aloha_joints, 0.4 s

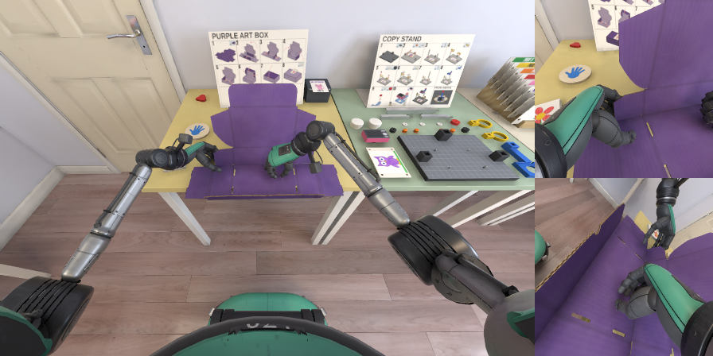R joints 44 17 -36 79 61 -77 -61, 534 -39 777, 11 -2 -99, 3 100 -2, 12, tips 15 33 124, 21 59 124, 4 61 126, -12 62 122, -27 64 110. L joints 22 30 -15 92 53 -51 27, 578 175 793, 6 -62 -78, -100 -10 0, 50, tips 15 -15 124, 21 -80 125, 4 -79 125, -12 -80 122, -27 -82 110. Torso joints 236. Base. Head 0 45. Camera 135 0 1279, 61 0 -79, 0 -100 0
[0.390, 0.528, -0.264, 1.602, 0.923, -0.882, 0.474, 0.52, 0.015, -0.015, 0.124, 0.021, -0.080, 0.125, 0.004, -0.079, 0.125, -0.012, -0.080, 0.122, -0.027, -0.082, 0.110, 0.770, 0.298, -0.632, 1.372, 1.067, -1.338, -1.061, 0.13, 0.015, 0.033, 0.124, 0.021, 0.059, 0.124, 0.004, 0.061, 0.126, -0.012, 0.062, 0.122, -0.027, 0.064, 0.110, 0.236, 0.000, 0.000, 0.000, 0.001, 0.785]

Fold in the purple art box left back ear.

[0.209, 0.439, -0.253, 1.932, 0.359, -1.038, 0.976, 0.52, 0.015, -0.015, 0.124, 0.021, -0.080, 0.125, 0.004, -0.079, 0.125, -0.012, -0.080, 0.122, -0.027, -0.081, 0.110, 0.764, 0.293, -0.639, 1.342, 1.059, -1.321, -1.078, 0.31, 0.016, 0.026, 0.125, 0.022, 0.079, 0.128, 0.004, 0.062, 0.125, -0.012, 0.062, 0.122, -0.027, 0.064, 0.110, 0.235, 0.000, 0.000, 0.000, 0.002, 0.785]
